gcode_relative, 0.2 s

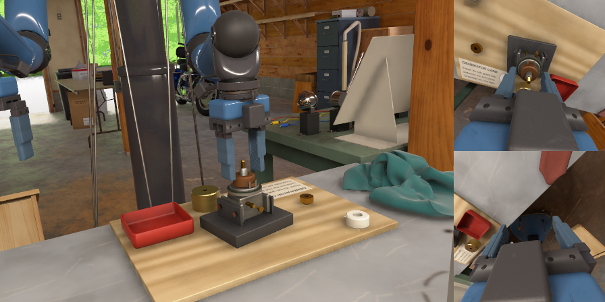R 545 -59 181, 0 0 -100, 0 -100 0, 94. L 482 349 123, 0 0 -100, 68 -73 0, 54. Base. Camera 1142 410 334, -96 -13 -26, -11 99 -6

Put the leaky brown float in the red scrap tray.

T2 G91 G1 X-0.4 Y0.5 Z-10.4
